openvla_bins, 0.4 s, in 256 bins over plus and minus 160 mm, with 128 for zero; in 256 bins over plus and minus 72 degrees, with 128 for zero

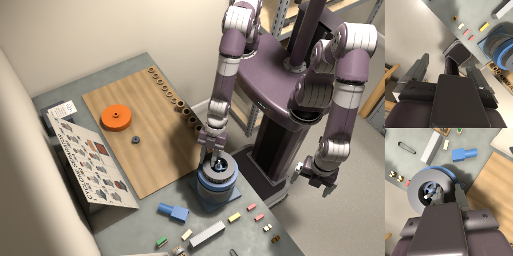R 56 121 1250, -16 87 47, -95 -26 17, 31. L 371 183 1085, -1 57 82, -90 -37 24, 94. Base. Camera 1313, 1 -57 -82

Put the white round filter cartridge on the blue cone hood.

128 128 128 128 128 128 119 128 128 128 128 128 128 255 128 128 128
